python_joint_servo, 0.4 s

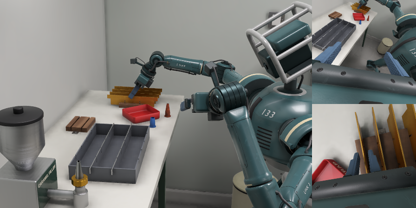R joints 73 91 -64 76 -94 66 4, 454 -673 59, 52 -18 -84, -32 -95 0, 22. L joints 70 48 -16 112 -54 89 -17, 349 146 294, 1 -90 -45, -100 1 -5, 110. Torso joints 266. Base. Camera 674 1238 713, -16 -93 -34, -99 17 1
right.servo_j([1.273, 1.586, -1.109, 1.322, -1.644, 1.150, 0.071])
right.gripper.move(0.022)
left.servo_j([1.227, 0.831, -0.284, 1.947, -0.943, 1.550, -0.298])
left.gripper.move(0.110)
torso.move(0.266)
base.move(0.000, 0.000, 0.000)

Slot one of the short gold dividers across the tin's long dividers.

right.servo_j([1.248, 1.591, -1.129, 1.327, -1.632, 1.108, 0.073])
